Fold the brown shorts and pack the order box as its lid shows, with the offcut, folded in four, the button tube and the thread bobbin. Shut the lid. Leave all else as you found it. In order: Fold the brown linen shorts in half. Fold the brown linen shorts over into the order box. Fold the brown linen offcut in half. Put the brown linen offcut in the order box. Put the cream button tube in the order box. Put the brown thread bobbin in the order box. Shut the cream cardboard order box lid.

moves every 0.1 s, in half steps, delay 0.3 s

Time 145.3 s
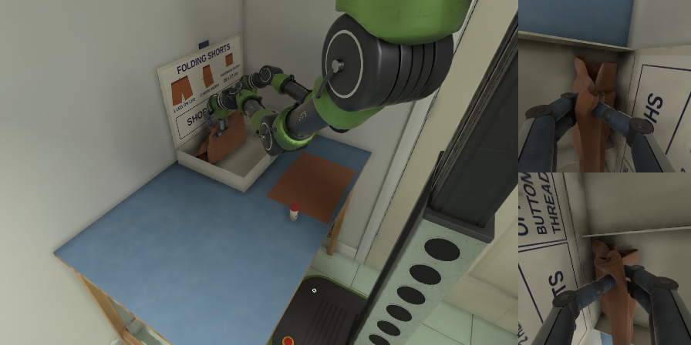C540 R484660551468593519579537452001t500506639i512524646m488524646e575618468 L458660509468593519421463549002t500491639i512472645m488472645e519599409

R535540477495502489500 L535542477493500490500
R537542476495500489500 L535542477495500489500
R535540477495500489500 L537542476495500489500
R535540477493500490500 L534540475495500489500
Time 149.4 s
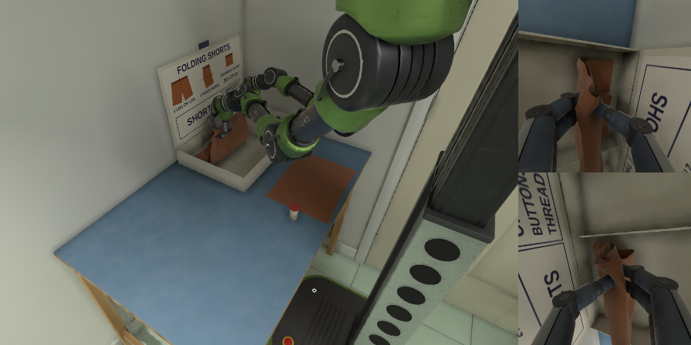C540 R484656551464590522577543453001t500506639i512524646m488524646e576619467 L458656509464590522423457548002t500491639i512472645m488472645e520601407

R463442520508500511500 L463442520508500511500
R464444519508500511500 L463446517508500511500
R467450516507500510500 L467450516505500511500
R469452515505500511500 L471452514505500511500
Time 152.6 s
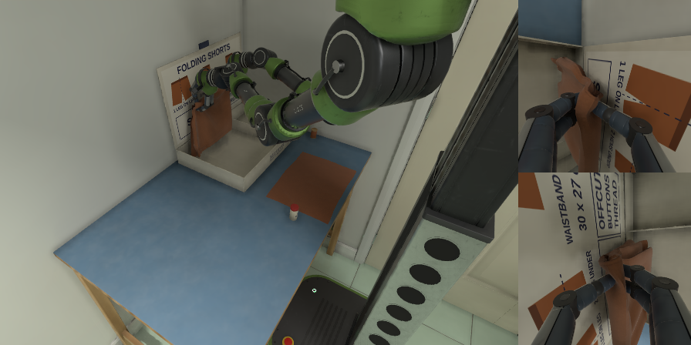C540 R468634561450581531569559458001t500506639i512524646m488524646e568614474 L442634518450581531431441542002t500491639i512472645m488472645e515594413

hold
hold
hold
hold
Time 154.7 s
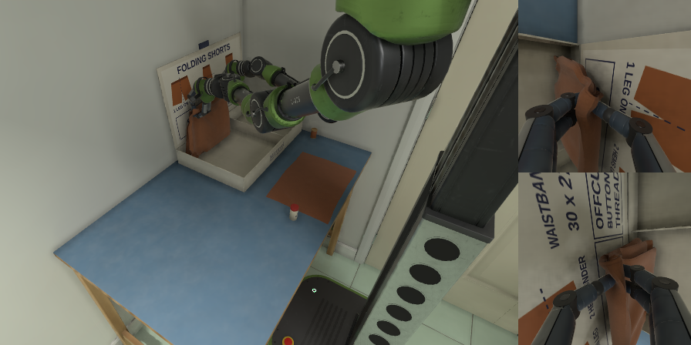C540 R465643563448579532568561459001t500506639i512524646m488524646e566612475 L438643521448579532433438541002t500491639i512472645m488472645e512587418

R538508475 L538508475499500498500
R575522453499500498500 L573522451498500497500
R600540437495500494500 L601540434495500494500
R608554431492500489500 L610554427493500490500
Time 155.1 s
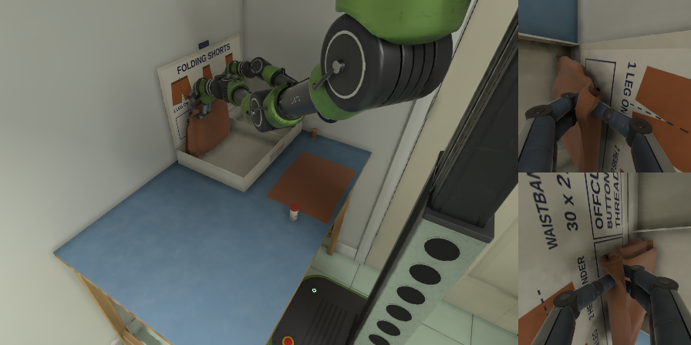C540 R466643562448579532567561459001t500506639i512524646m488524646e567613474 L439644520448579532433439541002t500491639i512472645m488472645e513589417

R603572435490500483500 L605570433490500483500
R595586443487500479500 L594586439486500478500
R582594450484500475500 L581594448484500475500
R573594454483500470500 L575596453482500471500
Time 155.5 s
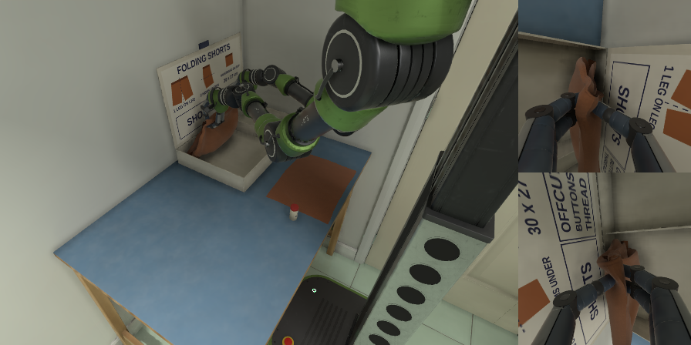C540 R483652552452583529571556457001t500506639i512524646m488524646e580620463 L457652509452583529430444543002t500491639i512472645m488472645e523604404

R567590459482500469500 L567590456482500469500
R563584461482500469500 L562584460482500469500
R559578465482500469500 L557578463482500469500
R552572467482500469500 L552572467482500469500
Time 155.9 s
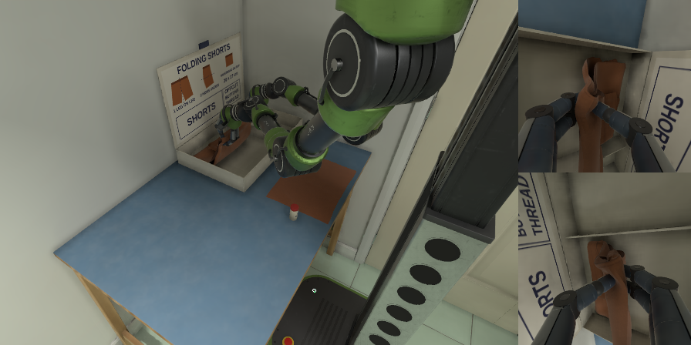C540 R496668544466592521578540452001t500506639i512524646m488524646e585622458 L469668501466592521422460548002t500491639i512472645m488472645e526608399

R546564471482500469500 L545564470482500469500
R540554473483500473500 L540554473482502471500
R534542478485500476500 L532542476485502476500
R526530481489500481500 L526530481489500481500
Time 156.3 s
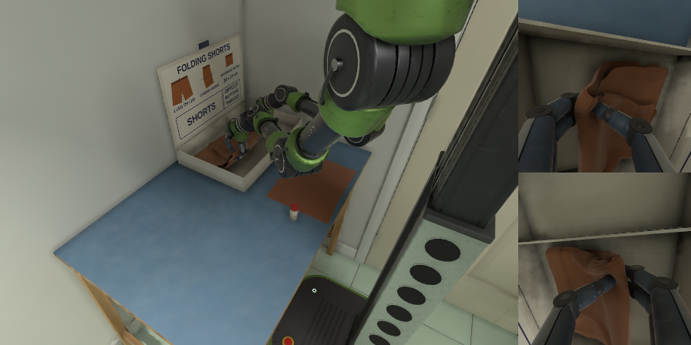C540 R505681538482598511583521449000t500506639i512524646m488524646e586623457 L479681496482598511416479551001t500491639i512472645m488472645e526608400

R518516487492500486500 L518518487493500488500
hold
L504500495
hold
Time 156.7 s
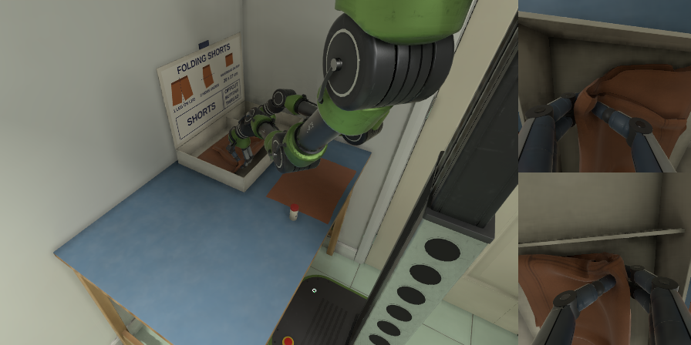C540 R510687535494600504585507448000t500507638i512524646m488524646e584622459 L484688493494600503415493552001t500490639i512472645m488472645e525606402

R502498499
hold
Rt500511493i500480493m500480493 Lt500489492i500518495m500518495
R500498497t500493502i500491497m500491497 L500498497t500509502i500509498m500509498
Rt500468507i500505500m500505500 Lt500529507i500498501m500497501
Rt500463507i500512500m500512500 Lt500541507i500492501m500492501
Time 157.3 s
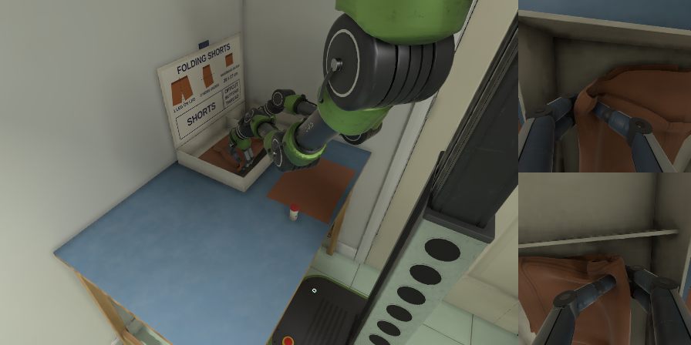C540 R510688535496600503585505448000t500507638i512524646m488524646e584622459 L484688492495600503415494553001t500491639i512472646m488472645e525606402

Rt500463505i500515501m500515501 L500498497t500539504i500489501m500488501
R499498498t500477501i500510501m500510501 Li500492501m500492501
Rt500484499i500504500m500504500 Lt500510499i500497500m500497500
Rt500490499
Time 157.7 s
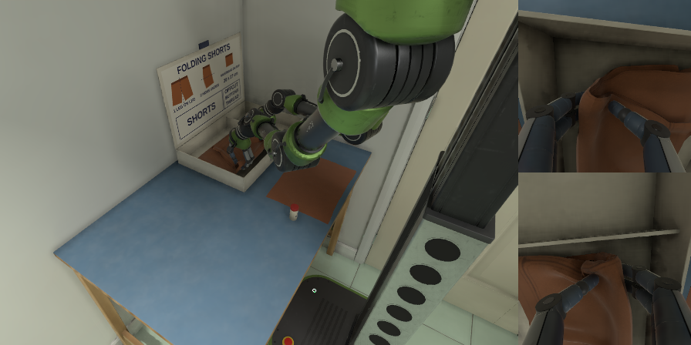C540 R510688535496600503585505448042t500473646i512532646m488532646e584622459 L484688492495600503415494553042t500527646i512467646m488467646e525606402

hold
Rt500497500
Rt500500501
Rt500501500
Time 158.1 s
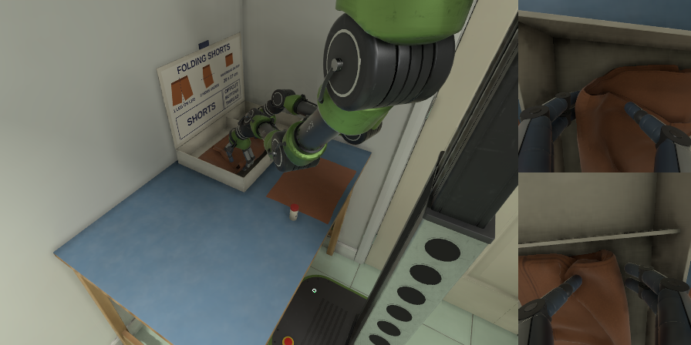C540 R510688535496600503585505448061t500458645i512536647m488536647e584622459 L484688492495600503415494553055t500537645i512464647m488464647e525606402

Rt500503500 L499498498
Rt500503500
Rt500503500
R499500498t500503501
L500500497
Rt500502501
Rt500501500
hold
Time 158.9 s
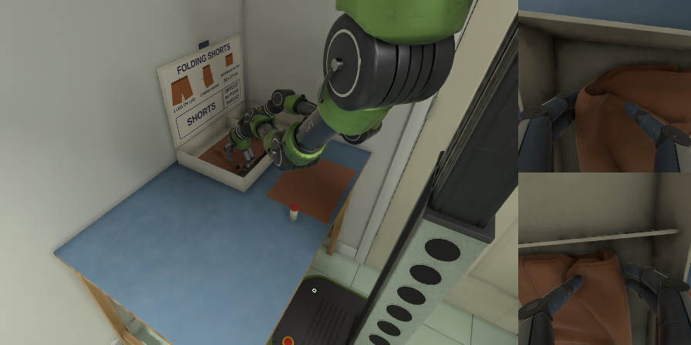C540 R510688535496600503585505448056t500462645i512536647m488536647e584622459 L484688492495600503415494553055t500537645i512464647m488464647e525606403

L499498498
R500498500
Rt500499500
hold
R500498497
Rt500499500
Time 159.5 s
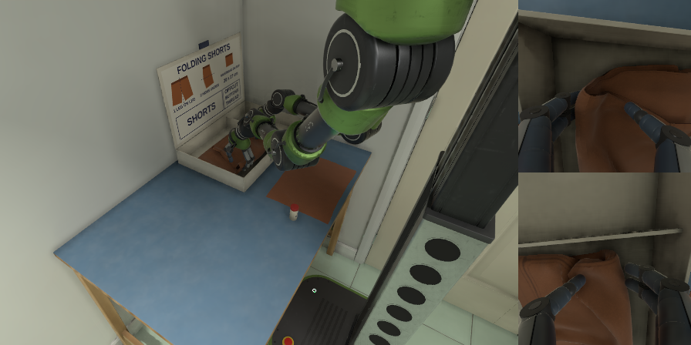C540 R510688535496600503585505448054t500464646i512536647m488536647e584622459 L484688492495600503415494553055t500537645i512464647m488464647e525605403

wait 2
R504498495t500499500 L504498495
R506498495 L508498494499500498500
R510498493 L511498492
R511498492t500499500 L511498492
R511498492499500498500 L510498490499500498500
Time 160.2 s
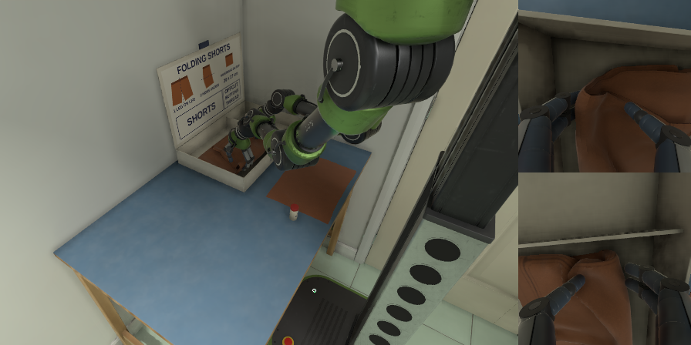C540 R510688535496600503585505448055t500464646i512536647m488536647e584622459 L484688492495600503415494553055t500537645i512464647m488464647e525606403

R511498492t500499500 L510498490
R511498492498500497500 L511498492499500498500
R509496491 L510496493498500497500
R507490492499500496500 L508490494499500496500
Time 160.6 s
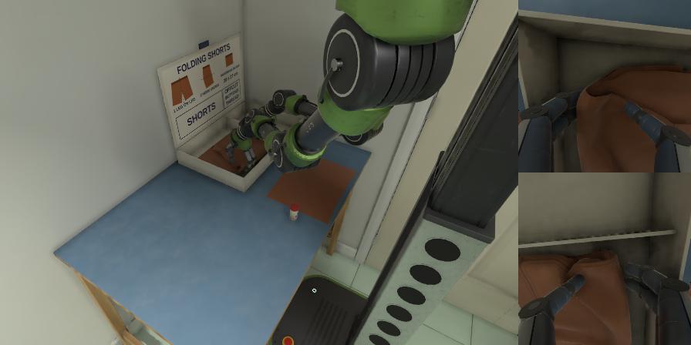C540 R512688534496600502585505448056t500463646i512536647m488536647e585622458 L485688491496600502415496553055t500537645i512464647m488464647e526607401

R507484492498500494500t500501500 L508482494498500494500
R506476495 L507476492
R508472494498500497500 L507472492498500497500
R508470494 L507472492
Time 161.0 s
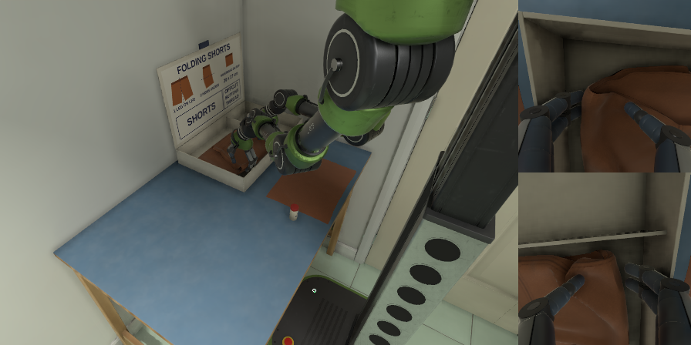C540 R513687533498600501585503448056t500463646i512536647m488536647e585623457 L487688491498600501415498553055t500537645i512464647m488464647e526607400

R509468491 L510470493
R510466493 L510468493
R511464492 L511464492
R513466491 L512464489
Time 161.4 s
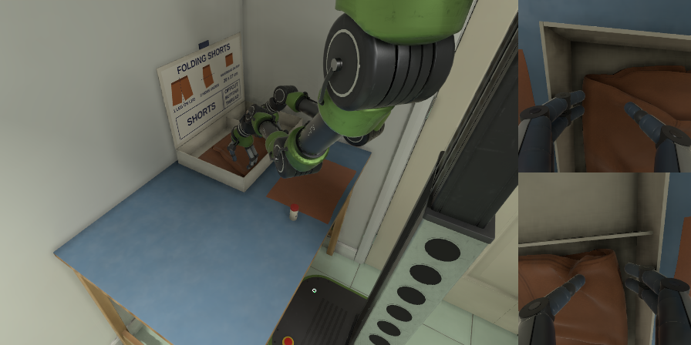C540 R514683532499600500585501448055t500464646i512536647m488536647e586623457 L488683490500600500415500553055t500537645i512464647m488464647e527609399

R515468489 L513466488
R516468488 L518470487
R518468487 L518470487
R521470485 L521472485
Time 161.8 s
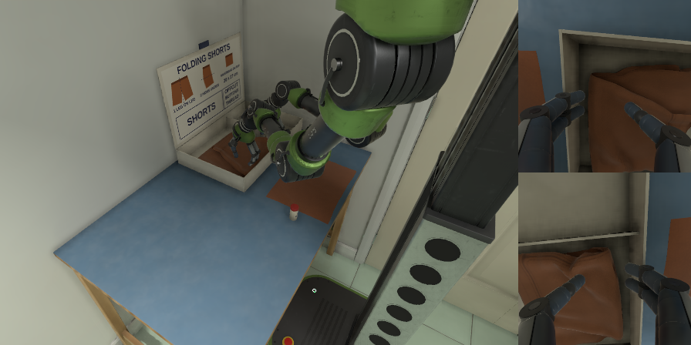C540 R516678531499600500585501448055t500464646i512536647m488536647e587623455 L490678489500600500415500553055t500537645i512464647m488464647e528611396

R521474485 L521474485
R521478485 L522476486
R519480486 L519480486
R513486491 L513486491
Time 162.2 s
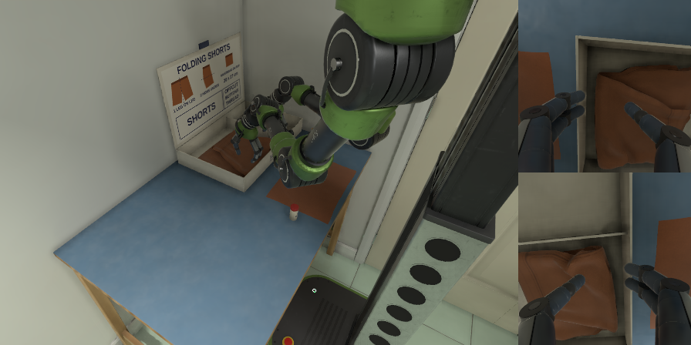C540 R519673529499600500585501448055t500464646i512536647m488536647e590624453 L493673487500600500415500553055t500537645i512464647m488464647e530613393

R508492494
L502496496
hold
hold
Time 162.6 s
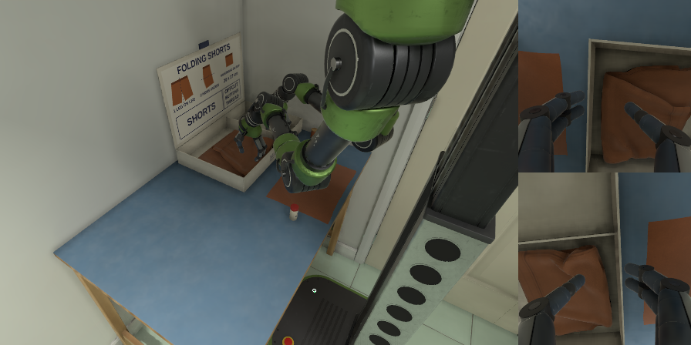C540 R522670528499600500585501448055t500464646i512536647m488536647e591624451 L496670485500600500415500553055t500537645i512464647m488464647e531614391

hold
hold
B499496500
B495485500
B490471499
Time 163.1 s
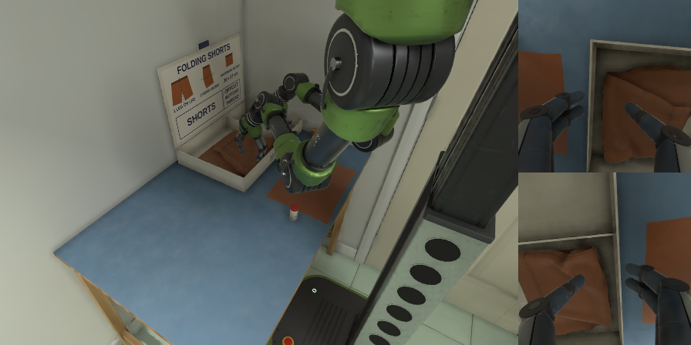C540 R522670528500600500585500448055t500464646i512536647m488536647e591624451 L496670485500600500415500553055t500537645i512464647m488464647e531614391

B486460499
B485455499
B486457499
B489466499
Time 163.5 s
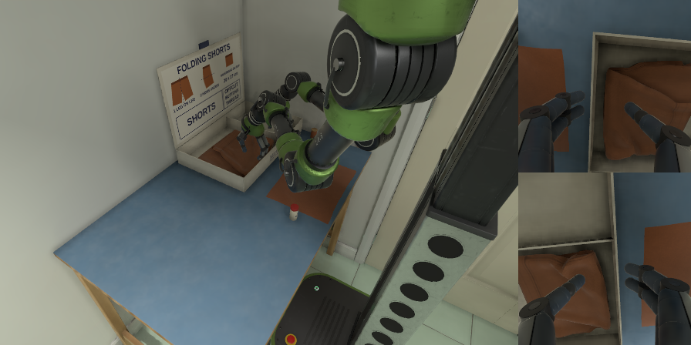C540 R528670532500600501585500448055t500464646i512536647m488536647e600624458 L501670489500600500415500553055t500537645i512464647m488464647e539614398

B494482499
hold
hold
hold
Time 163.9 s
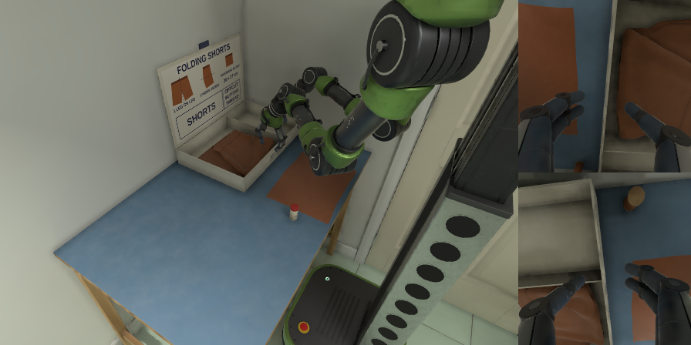C540 R544671546499600499585501447055t500464646i512536647m488536647e612624468 L517670503499600499415500553055t500537645i512464647m488464647e551614408

hold
hold
hold
hold
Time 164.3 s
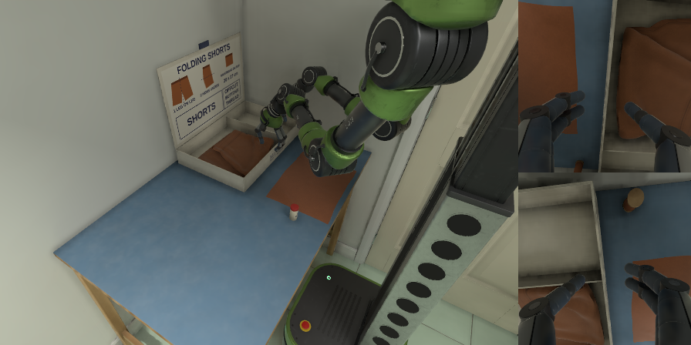C540 R541670543500600500585500448055t500464646i512536647m488536647e611624468 L515670501500600500415500553055t500537645i512464647m488464647e550614408

hold
hold
hold
hold
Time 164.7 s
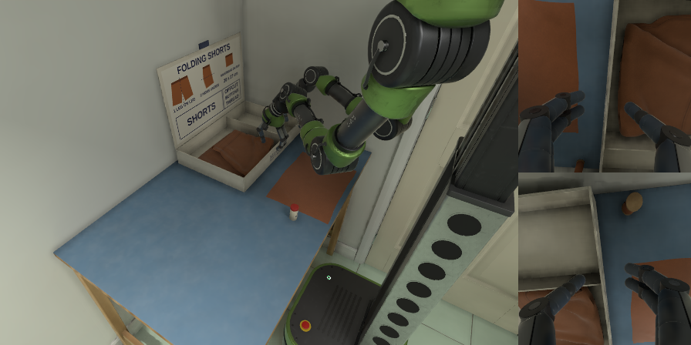C540 R543670545499600500585500447055t500464646i512536647m488536647e611624468 L517670502500600500415500553055t500537645i512464647m488464647e551614408

hold
R507498485499498498500t500505500i500495500m500495500 L508498487t500495500i500505500m500505500
R510498470 L513498473499500498500
R516498454498496497500t500504500i500495500m500495500 L519500459498500497500
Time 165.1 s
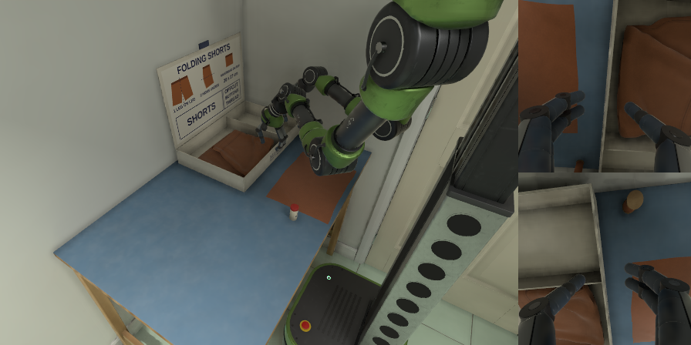C540 R542670544500600500585500447055t500464646i512536647m488536647e611624468 L516670502500600500415500553055t500537645i512464647m488464647e551614408

R520498446499494496500t500507498i500495499m500495499 L524500452t500493499i500506499m500506499
R525500442499492496500t500501500i500499500m500499500 L528500447499500496500t500500501i500501500m500501500
R526500441498492497500t500499500 L531500445498498494500t500500501
R530502436498494497500 L533502441t500502501
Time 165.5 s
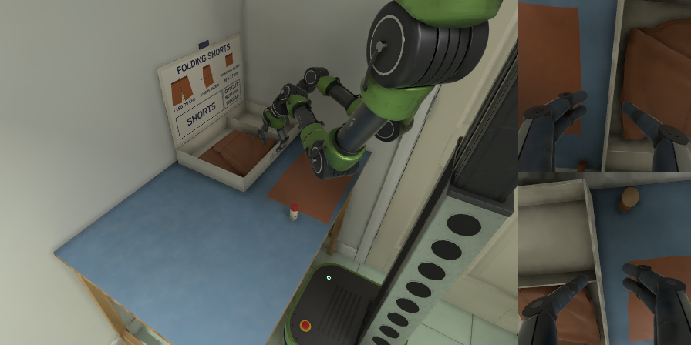C540 R544670540501600499586499449046t500468646i512531647m488532647e614625464 L518670498501600499415501553046t500532645i512469647m488469647e552616403

R530502433498494497500 L535502440
R533504431498494497500 L537504436498500497500
R535504430498494497500 L539504434
R541508428499494498500 L541506430
